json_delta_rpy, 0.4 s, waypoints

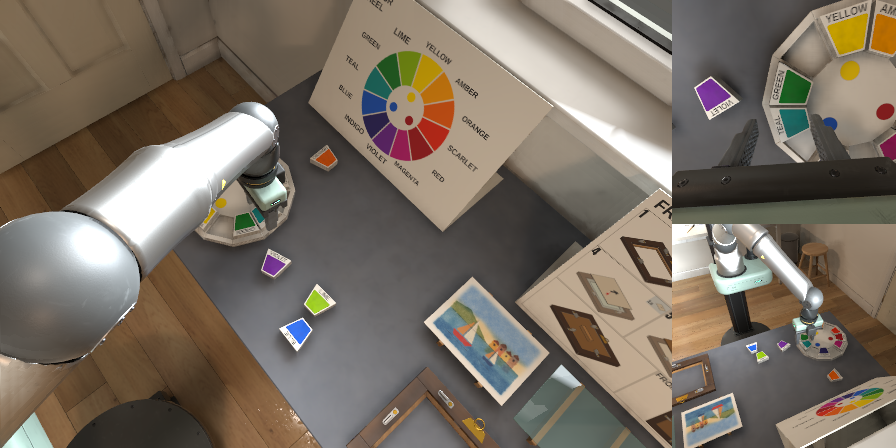R 600 164 57, -9 -2 -100, 9 100 -3, 58. Camera 457 -178 771, 29 30 -91, 76 -65 3

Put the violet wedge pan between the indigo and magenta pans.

{"arm": {"position": {"x": -17.1, "y": -33.0, "z": 4.3}, "rotation": {"roll": -0.4, "pitch": -11.8, "yaw": -23.2}}}
